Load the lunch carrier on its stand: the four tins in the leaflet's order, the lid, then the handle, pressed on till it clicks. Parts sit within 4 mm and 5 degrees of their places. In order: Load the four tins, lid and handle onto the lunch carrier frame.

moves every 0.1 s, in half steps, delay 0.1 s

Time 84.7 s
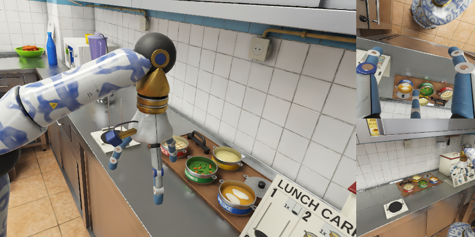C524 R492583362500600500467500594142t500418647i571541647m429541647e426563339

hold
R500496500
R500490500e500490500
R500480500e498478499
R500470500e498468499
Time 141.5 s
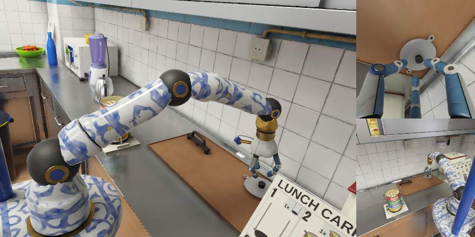C524 R588628433516598506580483558042t500471647i525514646m475514646e502548405

R533538516
R532554515
R518558508
R507548502
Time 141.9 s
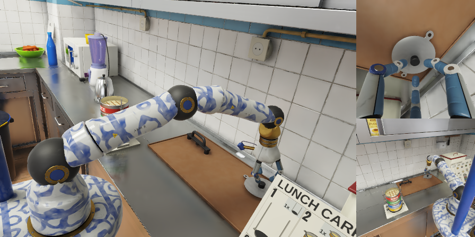C524 R594637435516599506580484558042t500471647i525514646m475514646e507558406

R503536500
R500520500
R500506500
hold
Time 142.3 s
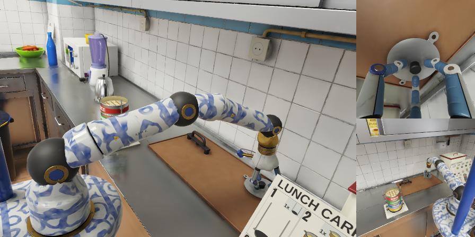C524 R594643436516599506580483558041t500472647i525514646m475514646e509563406

hold
Rt500505500i496498500m504498500
hold
Rt500505500i496498500m504498500
Rt500505500i496498500m504498500
Rt500504500i496498500m504498500
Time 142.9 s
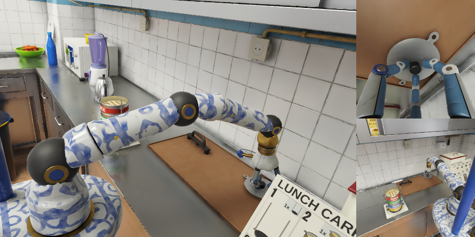C524 R594644436516598506580483558033t500477646i522512646m478513646e509563406

Rt500505500i496498500m504497500
Rt500502500i496498500m504497500
Rt500499500i496497500m504497500
Ri496497500m500500499
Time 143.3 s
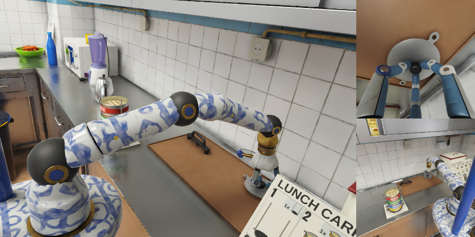C524 R594644436516598506580483558024t500481647i517510647m482510647e509563406

R500500500t500508497i491495496m509495496
Rt500523489i475486483m526486483
Rt500527485i470483476m532482477
R500484500
R500456500t500524486i471483478
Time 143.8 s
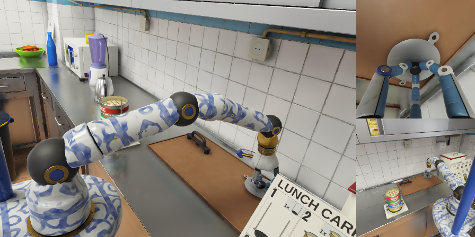C524 R594644436516598506580483558019t500483646i515509646m484510646e509563406

R486432505i472484479
R462422515
R439422528t500527484i468482475m534480473
R421426538t500530481i465480470m537478468
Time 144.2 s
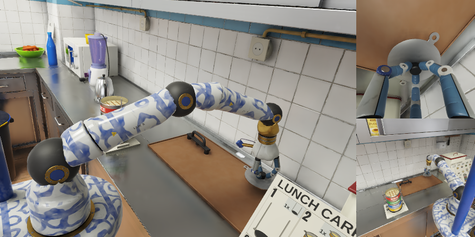C524 R591631437517598506580483558019t500483646i514508646m484510646e505554407

R408432541t500532477i462479465m540477463
R401440545t500532478
R400444547e420434515
R397448546
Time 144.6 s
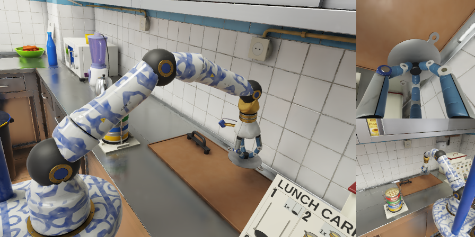C524 R572617446517598507580482558018t500484645i514508645m484510646e489535410

R395452548
R395454548
R397454549
R395456548
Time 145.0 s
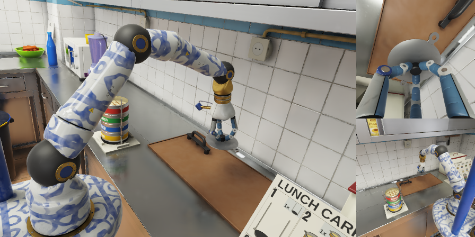C524 R550606456517598507580482558018t500484645i514508645m484510646e472523410

R395458548
R394460549
R394460549
R394460549i462480466
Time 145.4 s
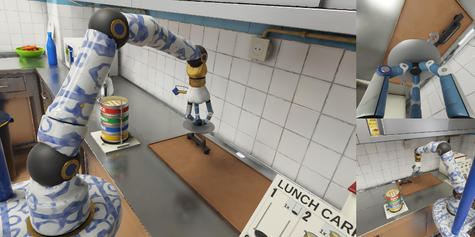C524 R527597466517598507580482558018t500484645i514508645m484510646e458516408

R394462549
R394464549
R395464551
R397466549
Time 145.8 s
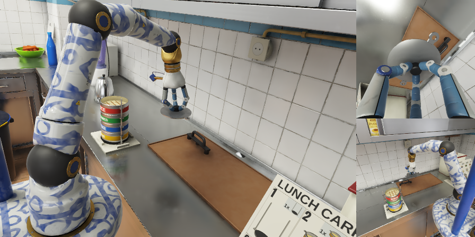C524 R504589477517598506580483558018t500484645i514508645m484510646e449513406

R395468548i462481466m539476462
R392468548
R392470548
R394472549
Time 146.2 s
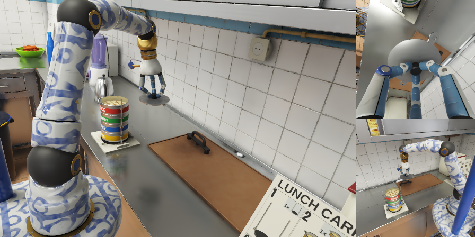C524 R480581488517598506580483558018t500484645i514509645m484510646e442512407

R394472549
R392470550e464520538
R398468548
R404470543
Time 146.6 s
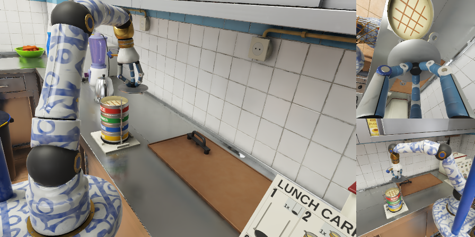C524 R457575499517598506580483558018t500484645i514509645m484510646e435516414

R424476535
R446484524
R469490514
R488494505
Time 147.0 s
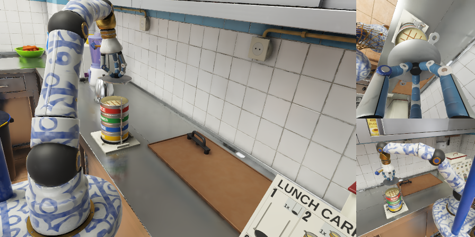C524 R440570506517598506580483558018t500484645i514509645m484510646e430521422

hold
hold
hold
R500528500497500503500
R499556501496500504500
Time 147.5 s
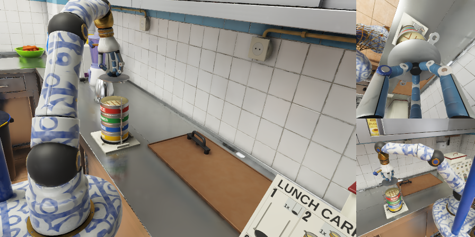C524 R438569507516598506580483558018t500484645i514509645m484510646e429522423

R499568501
R499566499500500503500
R500550497
R501534499i462482467m540476462
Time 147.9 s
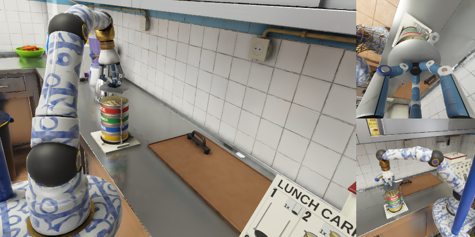C524 R438583507514599504580486558018t500484645i514509645m484510646e429522423

R500526500
R500524500
R500524500
R500526500
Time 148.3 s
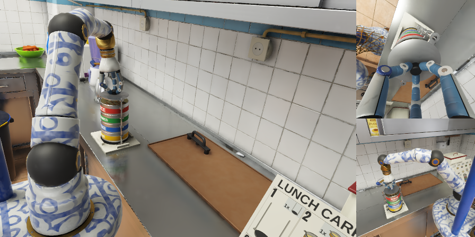C524 R438590507514599504580486558018t500484645i514509645m484510646e429522423

R500524500
R500518497
R500510497
hold
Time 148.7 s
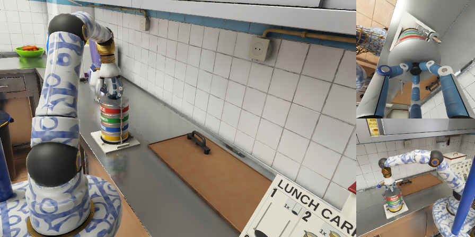C524 R438595507514599504580486558018t500484645i514509645m484510646e429523423

hold
Rt500517491i478489487m524486485
Rt500499500i499500500m501500500
Ri501500500m499500500
Rt500499500i501501500m499500500
Rt500499500i501501500m499500500
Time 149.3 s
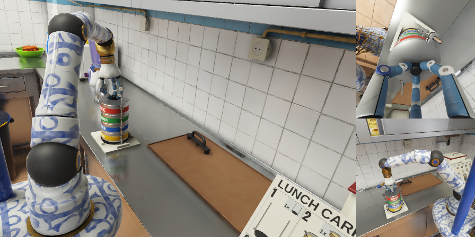C524 R438596507514599504580486558023t500482645i516510646m482512647e429522423

Rt500498500i501501500m499501500
Rt500490501i508504500m493503500
R501500501t500488501
Rt500486501m495502500
Rt500489501
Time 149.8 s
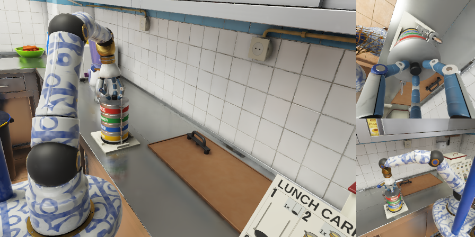C524 R438595507514599504580486558037t500475645i522514646m476514647e429523423

Rt500491501
Rt500493502
R499500499
hold
R500498500t500496502
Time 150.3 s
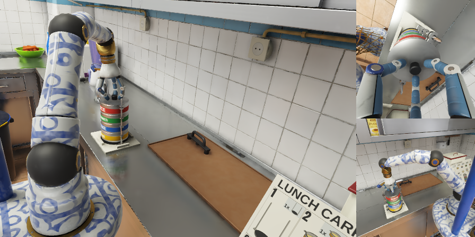C524 R438595507513599504580487558043t500468646i524515646m475515647e429523423

R500498500t500498502
hold
Rt500500501
Rt500501501
hold
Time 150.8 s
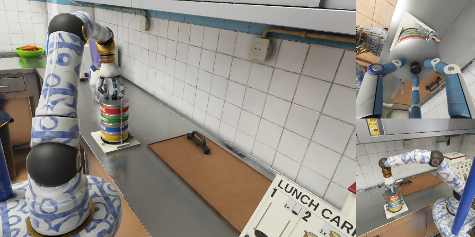C524 R438595507513599504580487558043t500468648i524515646m475515647e429522423

Rt500502500
R504486502t500503499i500499500m500499500
R507460502t500504499
R527440500501502499500
R558436499
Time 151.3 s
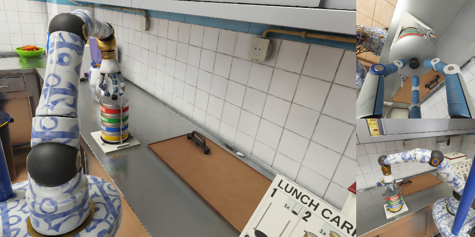C524 R439589507514599504580486558041t500471647i524514646m475514647e430522423

R589452498501502499500
R609474499503504497500
R616496501506506498500
R618518500506506498500
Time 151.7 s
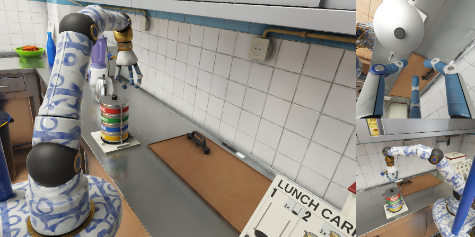C524 R459580507515599506582484555040t500472647i524514646m475514647e436521423

R618536500503504497500
R612548499503504497500
R608554501503504497500
R603558499503504497500
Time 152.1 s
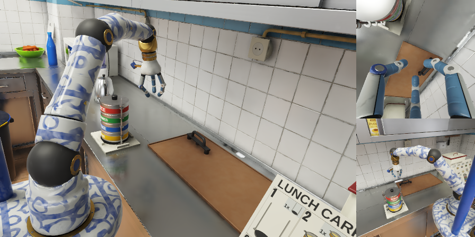C524 R484589507516598508584482552040t500472647i524514646m475514647e446524425

R603562499503502497500
R604564496504502499500
R602564495504502499500
R602564495503502497500
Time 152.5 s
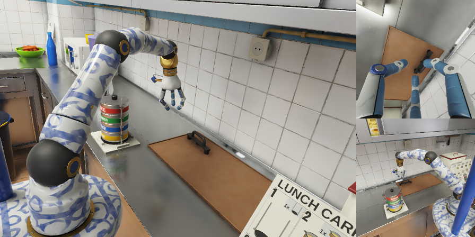C524 R507603507517598509585481550040t500472647i524514646m475514647e456530429

R598562493
R590558492
R574546493
R553534496
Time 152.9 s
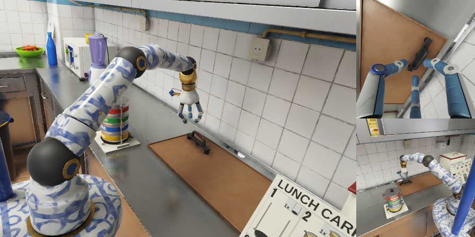C524 R528616505517598509585480549040t500472647i524514646m475514647e469541433

R530520497
R513506499
R503500500501500499500
hold
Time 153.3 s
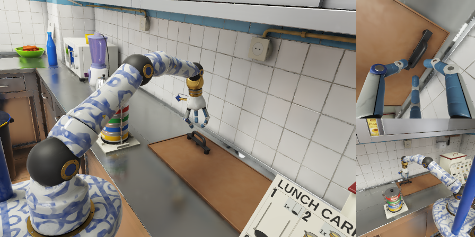C524 R534619504518598510585480549040t500472647i524514646m475514647e474546434

hold
R515520511
R531540520
R533556519
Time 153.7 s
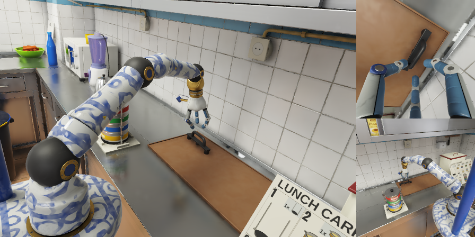C524 R536622506518598510585479549040t500472647i524514646m475514647e475548435

R521558511
R508550506
R504538502
R503520500
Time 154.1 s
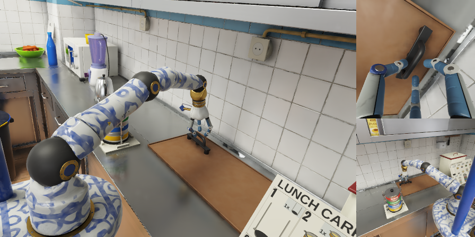C524 R540634508518598510585479549040t500472647i524514646m475514647e479560438

hold
R499500499
hold
hold
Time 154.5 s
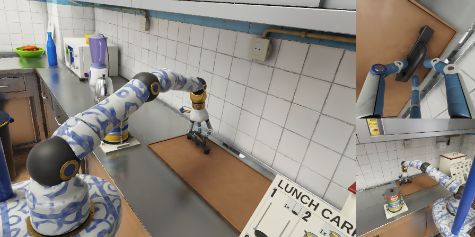C524 R540636508518598510585479549040t500472647i524514646m475514647e480560438

Rt500504500i498499501m503499500
Rt500506499i496498500m505498500
Rt500506500
Rt500505500i495497500m504497500
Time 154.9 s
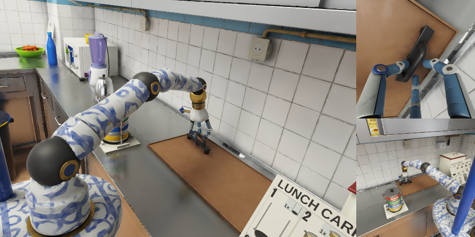C524 R540635508518598510585479549034t500476647i522513647m478513647e479560438

Rt500505500i496497500m504497500
Rt500505500i496498500m504497500
Rt500505500i495497500m505498500
Rt500503500m505498500
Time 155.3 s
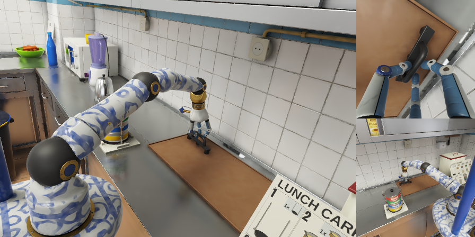C524 R540635508518598510585479549023t500482647i518510647m482510647e479560438

Rt500500499i495497500m505497500
Rt500499499i495497499m505496499
Ri494496499m506496499
Ri495496499m506496499
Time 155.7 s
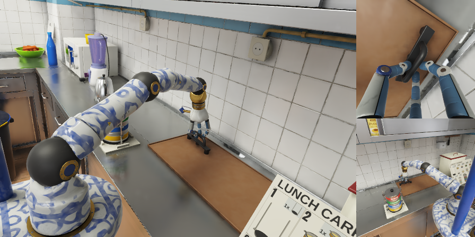C524 R540635508518598510585479549018t500481647i513508647m487508647e479560438

Ri495497500
Ri495497500m505496500
Ri495497499m505496499
Rt500501500i494496499m506496499
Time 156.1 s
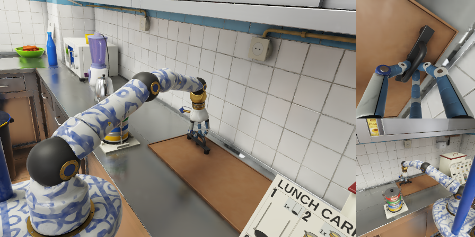C524 R540635508518598510585479549012t500480647i509506648m491506648e479560438

Rt500504498i496497497m504497497
Rt500507497i493495495m508495495
Rt500511495i489493492m511493492
hold
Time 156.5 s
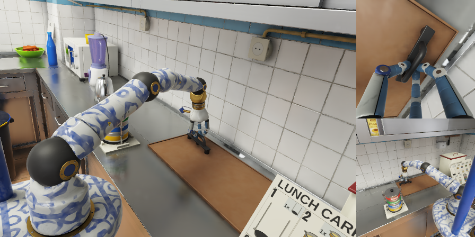C524 R540635508518598510585479549008t500480647i507505646m494505647e479560438

R500494500
R500470500
R497442500
R477422499
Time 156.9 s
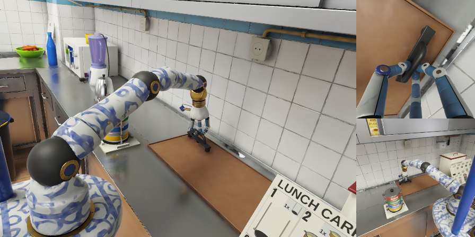C524 R540631508518598510585479549007t500480646i506505646m494504646e479559438

R455410500
R432412499
R418420498499500501500
R406428500e437438486
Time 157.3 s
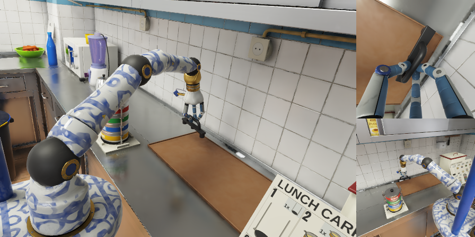C524 R529613508518598511585479549007t500480646i506505646m494504646e473547435

R401432500497498503500e436444485
R398436500
R398440500498498504500
R397444501498496504500
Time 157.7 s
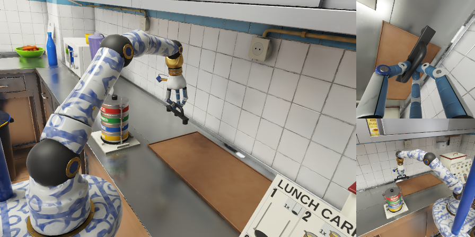C524 R507599508517598510584480550007t500480646i506505646m494504646e459533431

R395446502497496503500
R394446504496496504500
R394446504497496505500
R396446504495494507500
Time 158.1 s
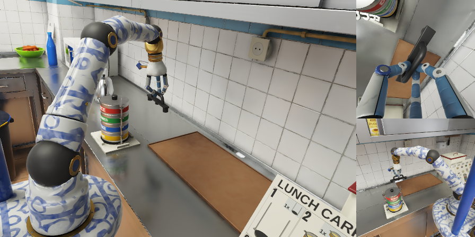C524 R484587509515598509583483553007t500480646i506505646m494504646e448526427

R396446507495494507500
R395448511495494507500
R393454509497494505500
R398460505497496503500
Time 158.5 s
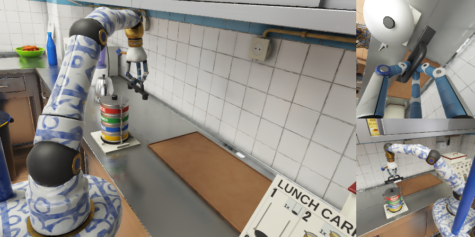C524 R461575510510599507581487557007t500480646i506505646m494504646e441524426

R406466503497498503500
R426476501
R450484501
R476492500
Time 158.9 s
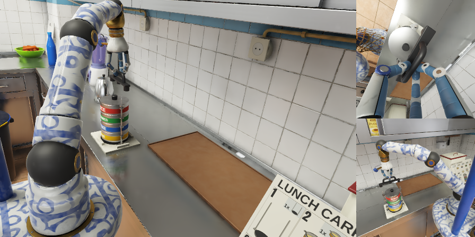C524 R443569511509599506581489558007t500480646i506505646m494504646e434526428

R493498501
hold
hold
R496518487500498500500
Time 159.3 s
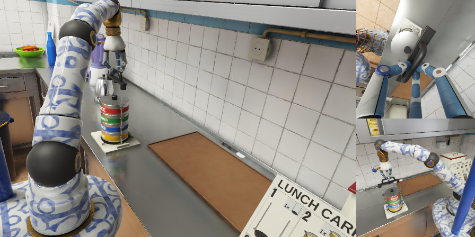C524 R441568511509599506581489558007t500480646i506505646m494504646e433526428

R491538478
R493538483
R499532493
R501528499
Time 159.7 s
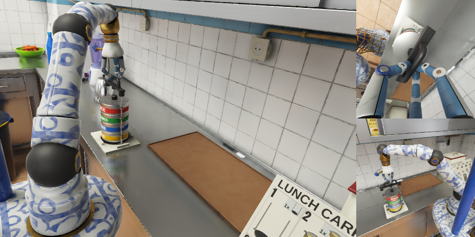C524 R440575508509599506580489559007t500480646i506505646m494504646e432522423

R500524500
R500520500
R500518500
R500510500
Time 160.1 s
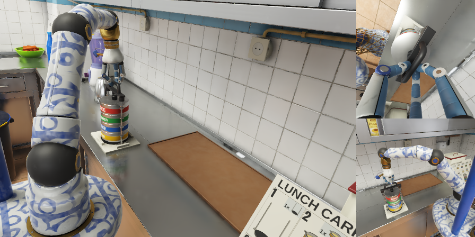C524 R440581508509599506580489559007t500481646i506505646m494504646e432522423

hold
hold
R501500499
R501502499
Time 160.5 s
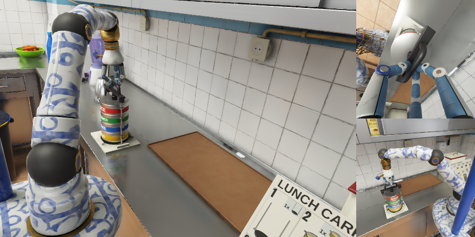C524 R440582508509599506580489559007t500481646i506505646m494504646e432522423

R497508497t500509498i494496496m506495496
R495516497t500507499i501500499m499500499
R495522497t500504500i506503500m494503500
R495520497t500501501i506504501m494504501
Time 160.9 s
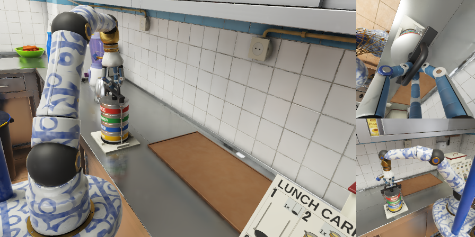C524 R439584508509599506580489559004t500486646i507504645m493504646e432521422

R499518499
R500516500
R501522501
R503526503t500496502
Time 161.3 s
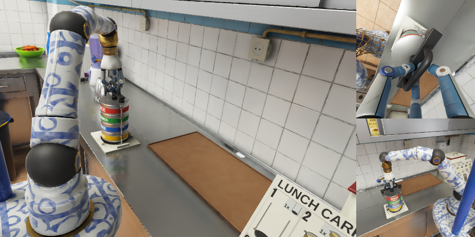C524 R438586507509599507580489559010t500489645i512507646m489507646e431521422

R503528503t500495503
R505524503t500494503
R504512504t500493504m499499501
R504498504t500492504i501499501m498499501
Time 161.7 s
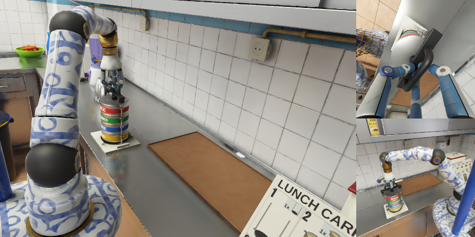C524 R438587507509599507580489559010t500489644i512507646m488508646e431521422

R505486503t500492504
R503476500t500493503m499500500
R500474500t500499500i499500500m501500500
R500478500t500503499
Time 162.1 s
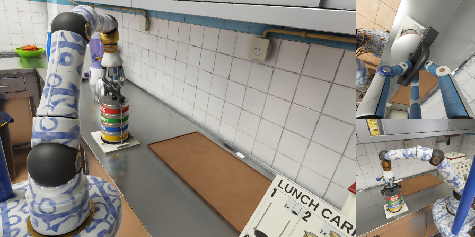C524 R439583507509599506580489559016t500481649i513507647m487507647e432521422

R500488500t500504498
Rt500504498i499499499m501499499
Rt500505498
Rt500505498
R499498499t500503498i502500499m499499499
R499508499t500497498i508503499m493502499
